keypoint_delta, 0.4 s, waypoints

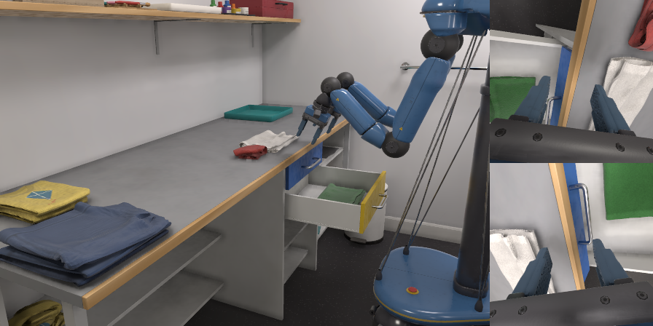R 336 399 1851, -36 91 19, 81 41 -42, 58. L 241 400 1664, -36 91 19, -81 -41 42, 58. Base. Camera 1273, -1 29 96, 100 2 0

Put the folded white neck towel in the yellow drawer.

R369513553537531482546500478 L369512556539531480547500476 B500500500
